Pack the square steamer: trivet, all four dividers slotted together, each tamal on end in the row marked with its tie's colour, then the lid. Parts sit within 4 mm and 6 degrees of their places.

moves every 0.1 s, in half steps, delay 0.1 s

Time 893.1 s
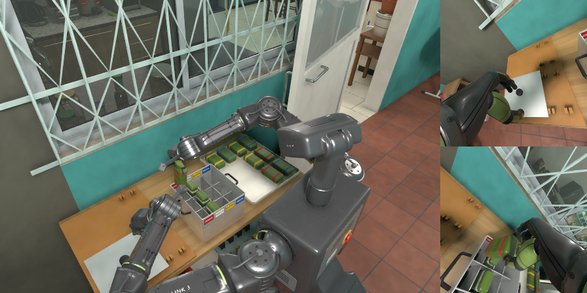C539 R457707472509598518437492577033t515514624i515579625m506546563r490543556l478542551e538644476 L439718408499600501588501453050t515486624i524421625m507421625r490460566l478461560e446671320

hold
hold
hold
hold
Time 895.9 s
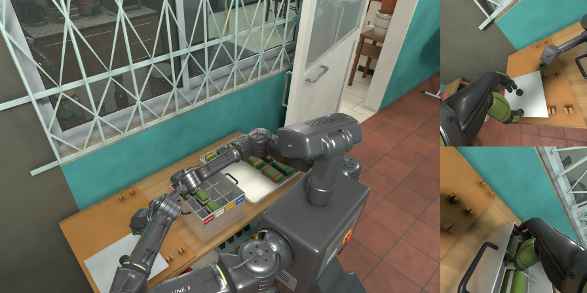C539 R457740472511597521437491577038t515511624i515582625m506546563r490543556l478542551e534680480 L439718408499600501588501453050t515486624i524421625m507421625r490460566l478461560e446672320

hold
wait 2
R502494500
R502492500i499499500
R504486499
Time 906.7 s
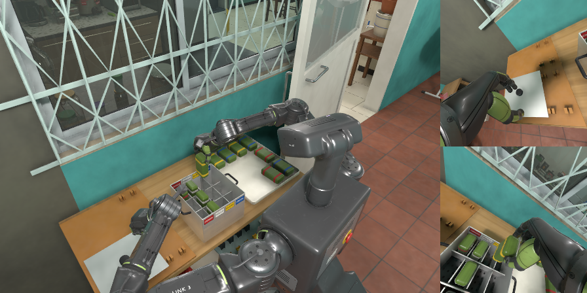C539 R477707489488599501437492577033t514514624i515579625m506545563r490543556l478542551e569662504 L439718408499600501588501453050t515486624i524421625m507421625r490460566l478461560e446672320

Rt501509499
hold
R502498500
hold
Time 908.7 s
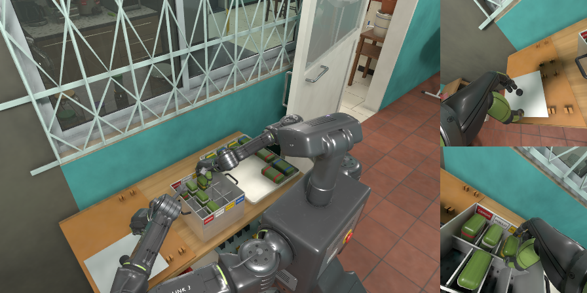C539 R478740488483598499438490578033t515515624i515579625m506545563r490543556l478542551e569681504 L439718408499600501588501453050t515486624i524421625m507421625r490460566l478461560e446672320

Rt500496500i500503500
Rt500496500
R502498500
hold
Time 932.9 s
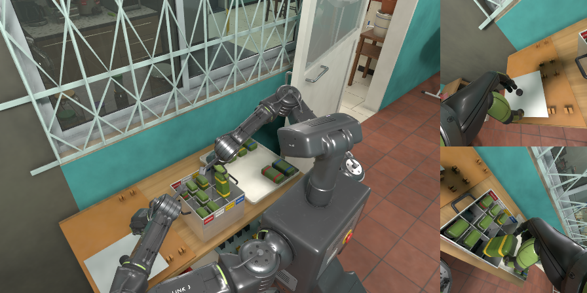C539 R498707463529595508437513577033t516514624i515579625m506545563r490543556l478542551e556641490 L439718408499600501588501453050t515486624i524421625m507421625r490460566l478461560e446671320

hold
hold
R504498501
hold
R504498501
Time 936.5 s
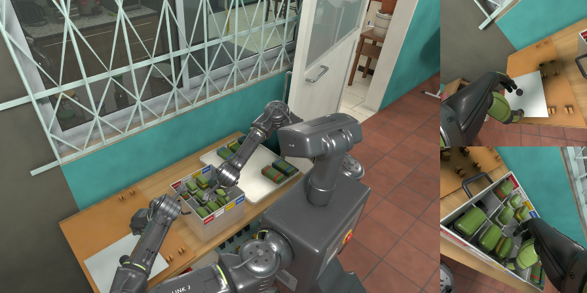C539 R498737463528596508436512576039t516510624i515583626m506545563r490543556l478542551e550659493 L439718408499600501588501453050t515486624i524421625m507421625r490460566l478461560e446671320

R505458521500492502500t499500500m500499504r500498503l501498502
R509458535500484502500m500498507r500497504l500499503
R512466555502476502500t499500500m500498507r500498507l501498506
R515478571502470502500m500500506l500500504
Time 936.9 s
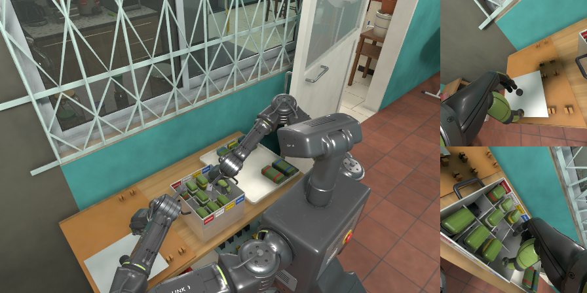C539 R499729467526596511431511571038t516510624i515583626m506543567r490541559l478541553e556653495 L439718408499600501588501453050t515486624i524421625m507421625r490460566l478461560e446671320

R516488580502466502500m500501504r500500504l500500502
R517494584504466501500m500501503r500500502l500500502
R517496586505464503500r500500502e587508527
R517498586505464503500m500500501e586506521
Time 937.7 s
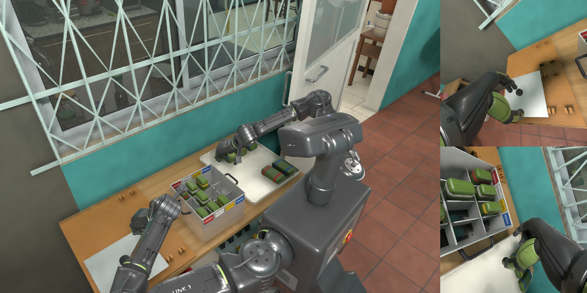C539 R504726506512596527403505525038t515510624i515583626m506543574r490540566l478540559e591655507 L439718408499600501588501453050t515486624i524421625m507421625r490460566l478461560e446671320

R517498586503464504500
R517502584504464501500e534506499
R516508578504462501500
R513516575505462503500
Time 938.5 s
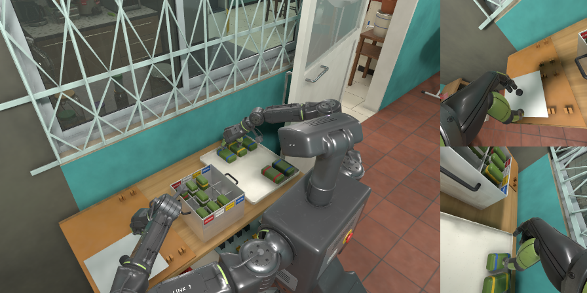C539 R509735540490594533404500472038t515510624i515583626m506543574r490540566l479539560e604666509 L439718408499600500588501453050t515486624i524421625m507421625r490460566l478461560e446671320

R510566549505462503500
R510566549507464503500
R509560545507466503500
R506552540504470501500
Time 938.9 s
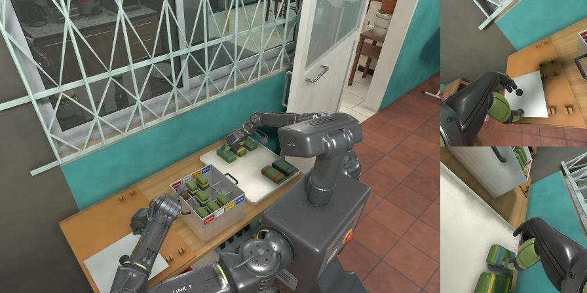C539 R510750551480593532414499448038t515510624i515583626m506543574r490540566l479539560e598681509 L439718408499600500588501453050t515486624i524421625m507421625r490460566l478461560e446671320

R505536530502478502500
R505522517502486502500
R505508507
hold
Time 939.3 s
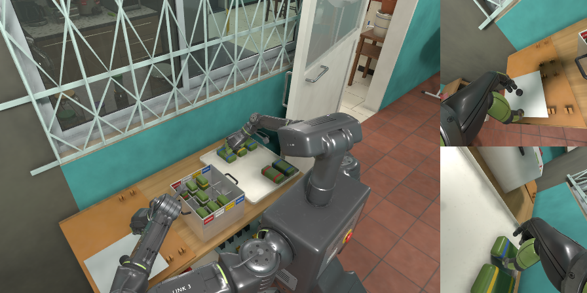C539 R511758557474592530423499437038t515510624i515583626m506543574r490540566l479539560e587690507 L439718408499600500588501453050t515486624i524421625m507421625r490460566l478461560e446671320

R502498500
hold
hold
R500504498
R502510498502498500500
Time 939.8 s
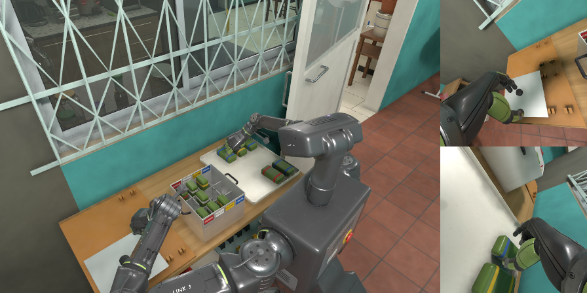C539 R511758557474592530423499437038t515510624i515583626m506543574r490540566l479539560e586691507 L439718408499600500588501453050t515486624i524421625m507421625r490460566l478461560e446671320

R502518498
R502526500
R502528500
R502526498
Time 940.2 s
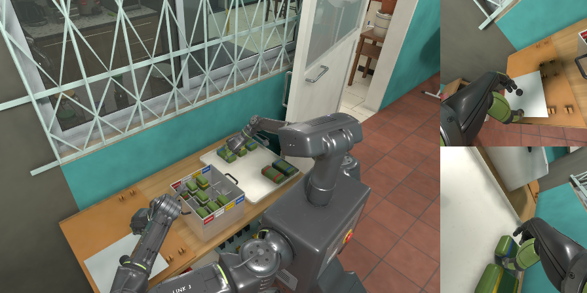C539 R511762557474592531423500436038t515510624i515583626m506543574r490540566l479539560e584693506 L439718408499600500588501453050t515486624i524421625m507421625r490460566l478461560e446671320

R502516498
R502510500
hold
hold
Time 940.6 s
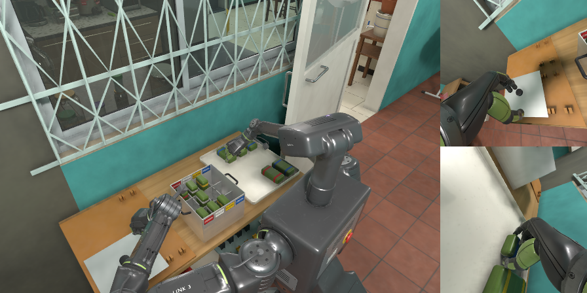C539 R511767557474592531423500436038t515510624i515583626m506543574r490540566l479539560e582696505 L439718408499600500588501453050t515486624i524421625m507421625r490460566l478461560e446671320

hold
Rt499505500i500495500
hold
Rt500505500i500500499
Rt500502500i500498500
R502498498500498500500t501506500i501493500m500500498r500500498l500500498
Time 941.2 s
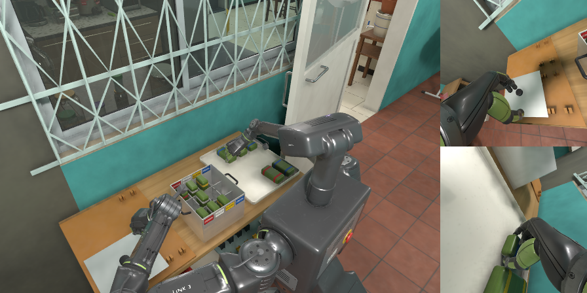C539 R511767557474592531423500436035t515513624i515582625m506543574r490540566l479539560e582696505 L439718408499600500588501453050t515486624i524421625m507421625r490460566l478461560e446671320

Rt501507499i501490499m500500497r500500497
Ri501491499m500500497l501500497
Rt501509499i501491499m500500497r500500497
Rt500510499m500500497r500500497l501501497
Rm500500497r500500497
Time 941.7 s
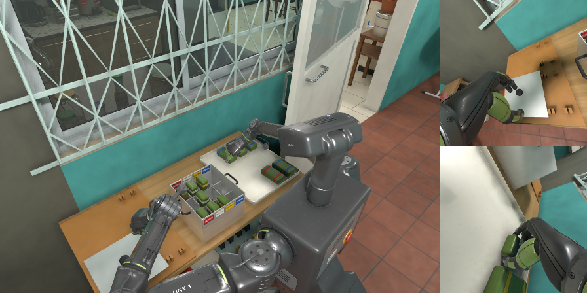C539 R511767557474592530424500435033t515514624i515579625m506543570r490540563l479539557e581696505 L439718408499600500588501453050t515486624i524421625m507421625r490460566l478461560e446671320

hold
Rm500500497r500500497l500500498
hold
R500496498m500500497r500501497l500500498
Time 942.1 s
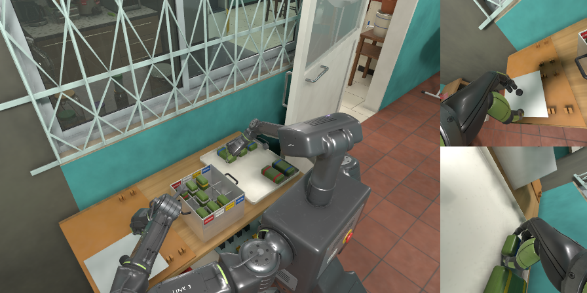C539 R511767557474592530424500435032t515514624i515579625m506544566r490540559l479540553e581696505 L439718408499600500588501453050t515486624i524421625m507421625r490460566l478461560e446671320

hold
Rm500501498l500501499
hold
Rm500501499r499501499l500501499
R502496498
R502490498
R502478498r500502499l500501500
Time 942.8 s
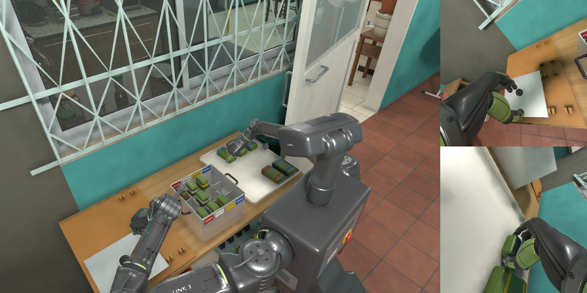C539 R511767557474592530424500435033t515514624i515579625m506545563r490542556l478541551e581696505 L439718408499600500588501453050t515486624i524421625m507421625r490460566l478461560e446671320

R502460498e520470509
R502442498
R502420498
R501408496500502500500
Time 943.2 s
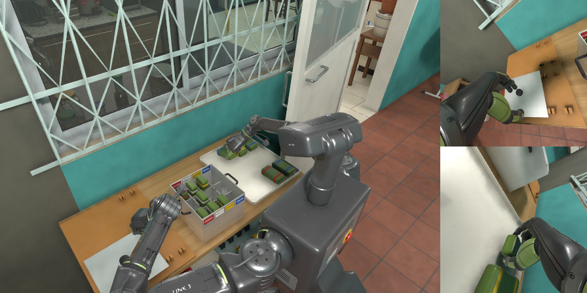C539 R511759557474592531424500435033t515514624i515579625m506545563r490543556l478542551e585691507 L439718408499600500588501453050t515486624i524421625m507421625r490460566l478461560e446671320

R501406492500506500500
R498414486500512500500e539450506
R492426477500522502500e543450506
R487434468500528502500
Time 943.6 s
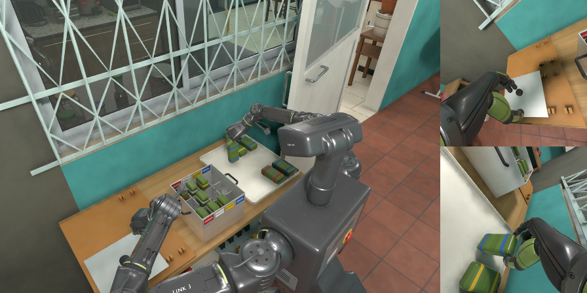C539 R511741556476592532421500439033t515514624i516579625m506545563r490543556l478542551e594680509 L439718408499600500588501453050t515486624i524421625m507421625r490460566l478461560e446671320

R486444462498534502500
R484446460499538504500
R483450456499538504500
R483448456499538504500
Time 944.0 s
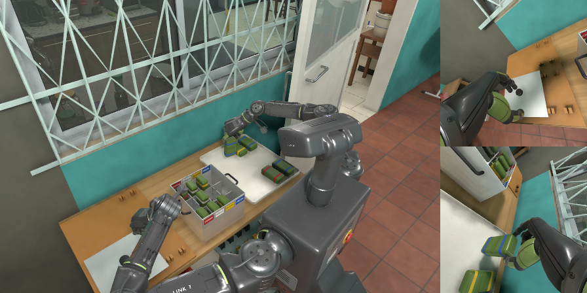C539 R508729548482591536408498460033t515514624i516579625m506545563r490543556l478542551e603671509 L439718408499600500588501453050t515486624i524421625m507421625r490460566l478461560e446671320

R483448458499538504500t501509499e501442494
R483448458497540505500e493436491
R483448458497540505500e486442490
R483450458498540502500e483460493
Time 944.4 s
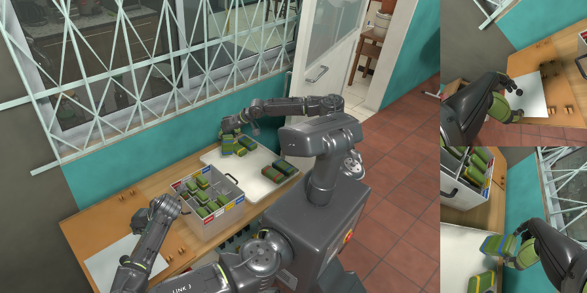C539 R504718539490592539401495486033t516514624i516579625m506545563r490543556l478542551e604658507 L439718408499600500588501453050t515486624i524421625m507421625r490460566l478461560e446671320

R481452456498540502500e477466493
R481456456499540504500e471466492
R481468454499538504500
R481480452499538504500
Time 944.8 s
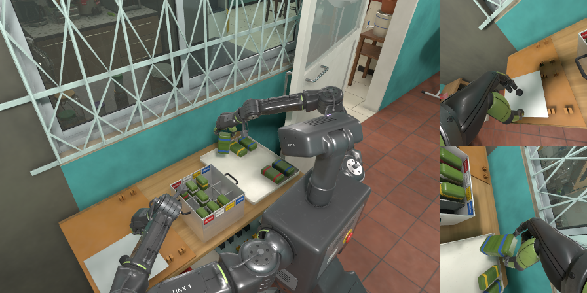C539 R501709530500592539401494515033t516514624i516579625m506545563r490543556l478542551e600650506 L439718408499600500588501453050t515486624i524421625m507421625r490460566l478461560e446671320

R478490449499538504500
R478496447499538504500
R480498446499538504500
R480498446499538504500e428478481
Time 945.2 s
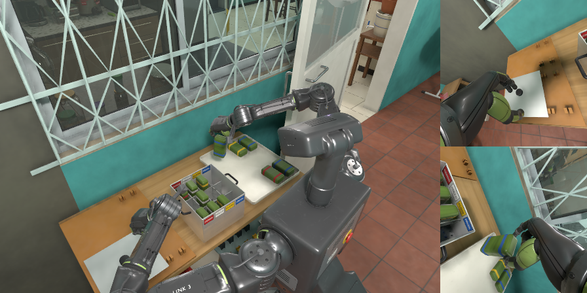C539 R496707519508593537409492542033t516514624i516579625m506545563r490543556l478542551e589646504 L439718408499600500588501453050t515486624i524421625m507421625r490460566l478461560e446671320

R478498447498538502500
R478496449498538502500
R480498448498534502500
R483498452500528502500
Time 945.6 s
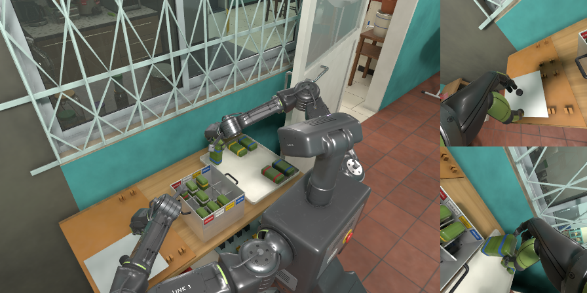C539 R492707508517593532425491566033t516514624i516579625m506545563r490543556l478542551e573642499 L439718408499600500588501453050t515486624i524421625m507421625r490460566l478461560e446671320

R486498460500520502500
R489498467500512502500
R494498477
R498496486
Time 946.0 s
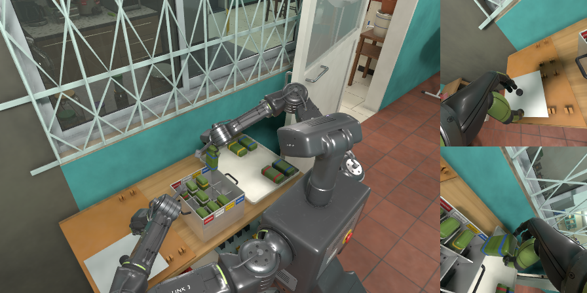C539 R488707498521594529437490577033t516514624i516579625m506545563r490543556l478542551e563641495 L439718408499600500588501453050t515486624i524421625m507421625r490460566l478461560e446671320

R499496494
hold
hold
hold
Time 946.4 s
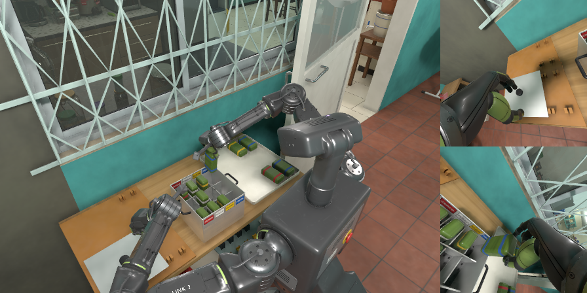C539 R487707497521594529437490577033t516514624i516579625m506545563r490543556l478542551e561641494 L439718408499600501588501453050t515486624i524421625m507421625r490460566l478461560e446671320

hold
hold
R504496501
hold
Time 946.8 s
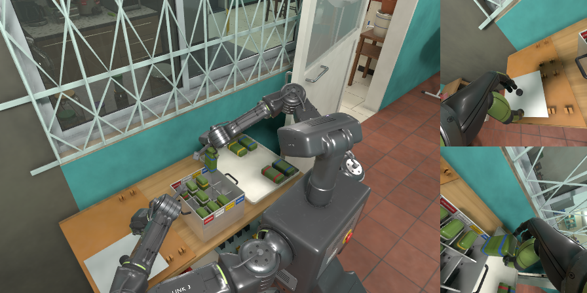C539 R487707497521594529437490577033t516514624i516579625m506545563r490543556l478542551e561641494 L439718408499600501588501453050t515486624i524421625m507421625r490460566l478461560e446671320

hold
R504498499
hold
hold
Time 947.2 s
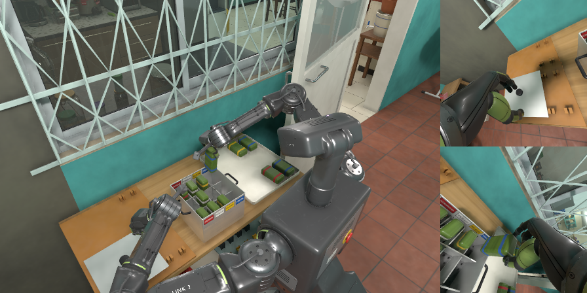C539 R488707497521594529437490577033t516514624i516579625m506545563r490543556l478542551e561641494 L439718408499600501588501453050t515486624i524421625m507421625r490460566l478461560e446671320

R504504499e497498496
R504514499e493502497
R504528497
R506542497
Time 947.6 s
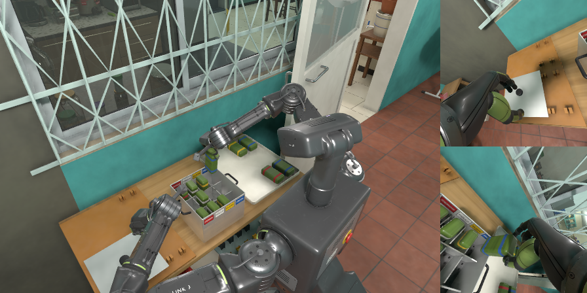C539 R488709497521594529437490577033t516514624i516579625m506545563r490543556l478542551e561641494 L439718408499600500588501453050t515486624i524421625m507421625r490460566l478461560e446671320

R504554497
R504564497
R502570500e480536503
R502570500e478534499
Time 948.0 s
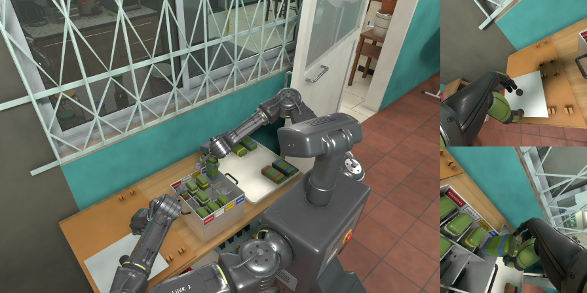C539 R488721496521594528437491577033t516514624i516579625m506545563r490543556l478542551e558648495 L439718408499600501588501453050t515486624i524421625m507421625r490460566l478461560e446671320

R502562500
R504552499
R504538499
R502526500
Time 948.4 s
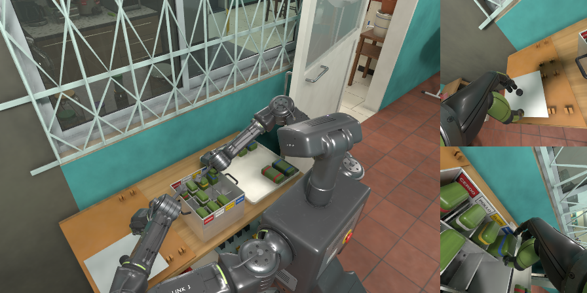C539 R488735496521594528437491577033t516514624i516579625m506545563r490543556l478542551e555655495 L439718408499600501588501453050t515486624i524421625m507421625r490460566l478461560e446671320

R502516500
R502508500t500506500i500494500
R502502500t500502500i500498500
Rt500499500i500501500
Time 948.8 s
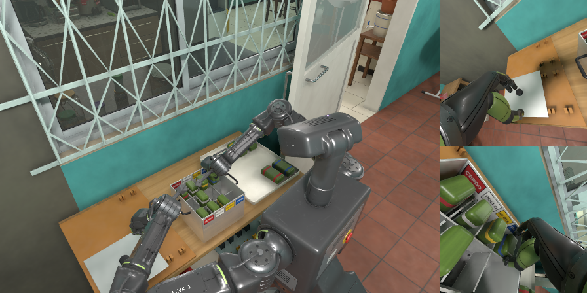C539 R488740496521594528437491577033t516514624i515579625m506545563r490543556l478542551e554658496 L439718408499600501588501453050t515486624i524421625m507421625r490460566l478461560e446671320

Rt500497500i500503500
Rt500497500
hold
Ri500501500
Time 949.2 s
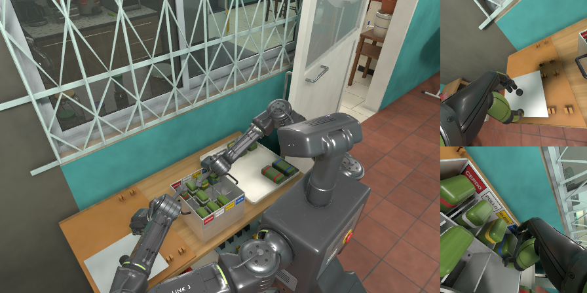C539 R488740496521594528437491577038t516511624i515583625m506545563r490543556l478542551e553658496 L439718408499600501588501453050t515486624i524421625m507421625r490460566l478461560e446671320

hold
hold
hold
R502496500
R502492500
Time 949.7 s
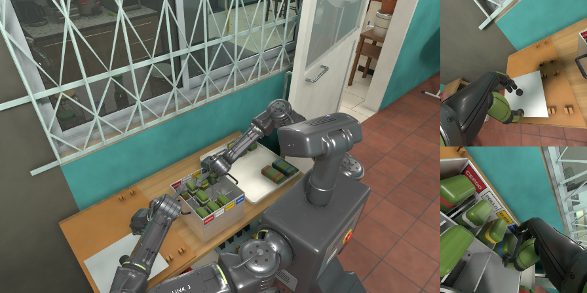C539 R488740496521594528437491577039t516511624i515584625m506545563r490543556l478542551e553658496 L439718408499600501588501453050t515486624i524421625m507421625r490460566l478461560e446671320

R502486500
R504480501
R504472501
R505464505500502500500i500499500m500500501e508476499
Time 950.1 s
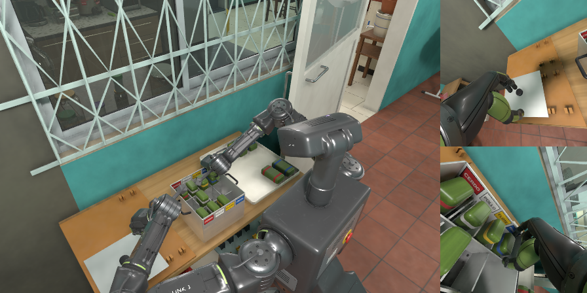C539 R488738496521594528437491577039t516511624i515584625m506545563r490543556l478542551e554657496 L439718408499600501588501453050t515486624i524421625m507421625r490460566l478461560e446671320

R511458519500508502500m500499505r500499502l500500503e514476502
R519458531499516506500m500500506r500498506l501498505e526478508
R530468548499524508500m500500506r500498504l501497506e532486513
R535478559500530510500m500500506r500498506l500499503
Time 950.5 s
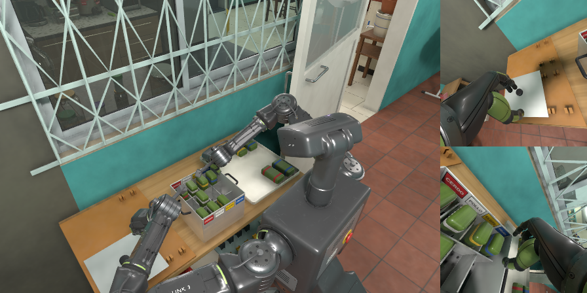C539 R490730500521594527442490581038t516510624i515583625m506544567r490542558l478541554e558652497 L439718408499600501588501453050t515486624i524421625m507421625r490460566l478461560e446671320

R539490567498532510500m500499505r500499505l500500502
R539494571498534512500l500500502
R539498571500534512500r500500502l501499503
R539498569500534512500r500500501l500500501e526506512
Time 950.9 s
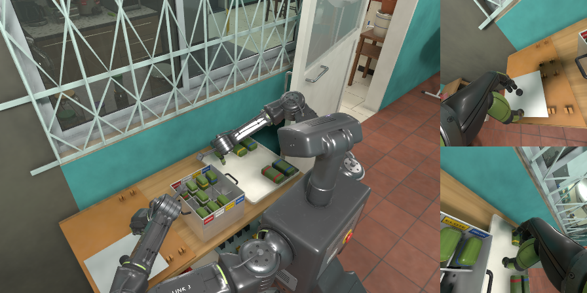C539 R497727514519596521464487592038t516510624i515583625m506543574r490540565l478540558e566653501 L439718408499600501588501453050t515486624i524421625m507421625r490460566l478461560e446671320

R539496569500534512500r500500501l500500501e526504510
R539496569500534512500e526508510
R541498569500534512500e524512511
R541496569500534512500e522510509
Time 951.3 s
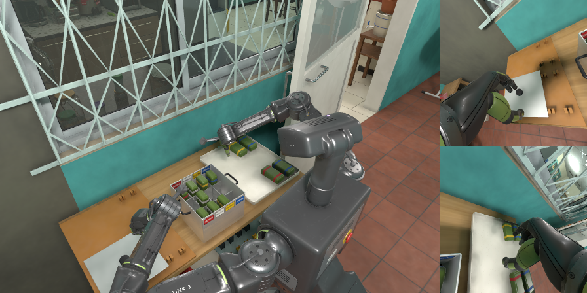C539 R505727529515598516490486598038t516510624i515583625m506543574r490540566l478539560e572655503 L439718408499600501588501453050t515486624i524421625m507421625r490460566l478461560e446671320

R539498569498534512500
R539502567498534512500
R536508561500534512500
R533520556500534512500
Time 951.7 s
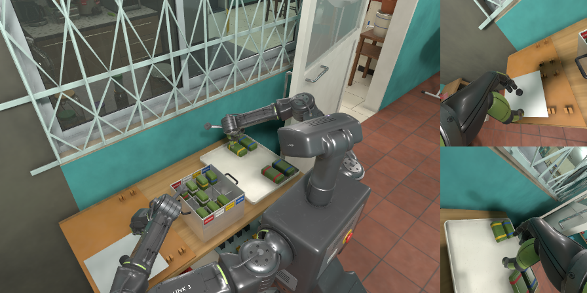C539 R513727544510599511517488598038t516510624i515583625m506543574r490540566l478539560e577658505 L439718408499600501588501453050t515486624i524421625m507421625r490460566l478461560e446671320

R530536548500534514500
R527550542500534514500e484532502
R524558539500534512500
R522560537500534512500
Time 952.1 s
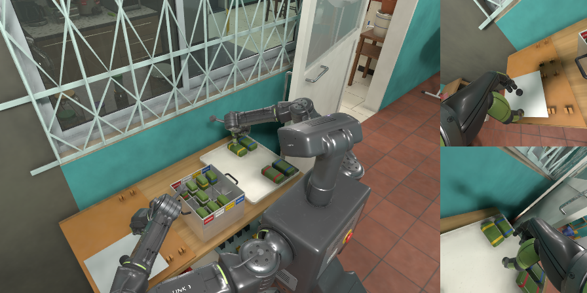C539 R519735555503600508543491590038t516510624i515583625m506543574r490540566l478539560e576664506 L439718408499600500588501453050t515486624i524421625m507421625r490460566l478461560e446671320

R522562537500534512500
R522562535500534512500
R519556531500530512500
R518548528500526510500
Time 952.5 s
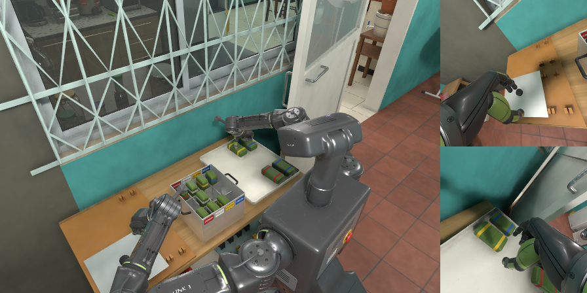C539 R523749563496600508565497576038t516510624i515583625m506543574r490540566l478539560e571674506 L439718408499600500588501453050t515486624i524421625m507421625r490460566l478461560e446671320

R513534520499520508500
R510522513499512504500
R505508503500506502500
hold
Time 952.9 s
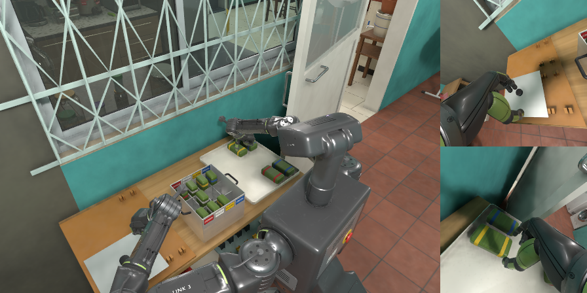C539 R525758568492599507576501565038t516510624i515583625m506543574r490540566l478539560e567682504 L439718408499600500588501453050t515486624i524421625m507421625r490460566l478461560e446671320

R502498500
hold
hold
hold
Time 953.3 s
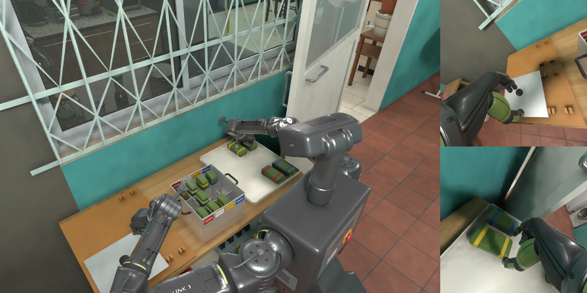C539 R525758569492599508577501564038t516510624i515583625m506543574r490540566l478539560e567683503 L439718408499600500588501453050t515486624i524421625m507421625r490460566l478461560e446671320

hold
R500496498
R497496496
hold
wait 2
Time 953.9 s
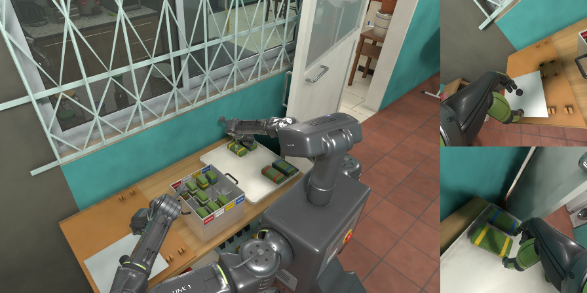C539 R525758568492599508577501564038t516510624i515583625m506543574r490540566l478539560e566683503 L439718408499600500588501453050t515486624i524421625m507421625r490460566l478461560e446671320

R502504500500498500500
R504512501500496500500
R504522501500494500500
R504528501
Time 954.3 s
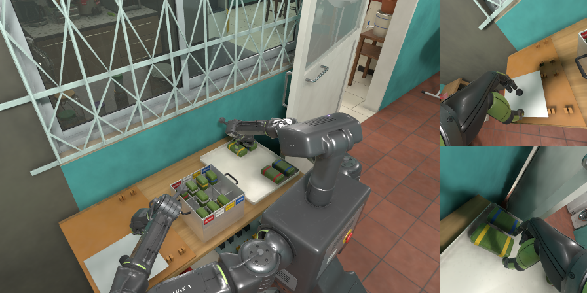C539 R525760569492599508575501566038t516510624i515583625m506543574r490540566l478539560e566684503 L439718408499600500588501453050t515486624i524421625m507421625r490460566l478461560e446671320

R502530502500498502500
R502526502
R502518500
R502512498
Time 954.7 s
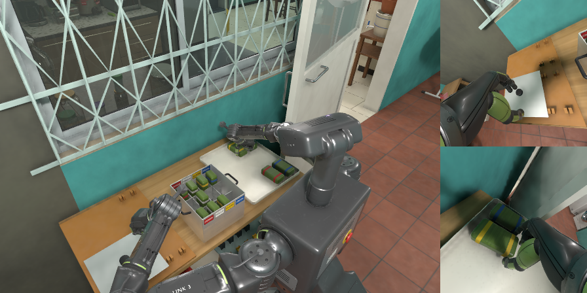C539 R525767569491599507574502567038t516510624i515583625m506543574r490540566l478539560e565688502 L439718408499600500588501453050t515486624i524421625m507421625r490460566l478461560e446671320

hold
hold
Rt500505500i500495500
hold
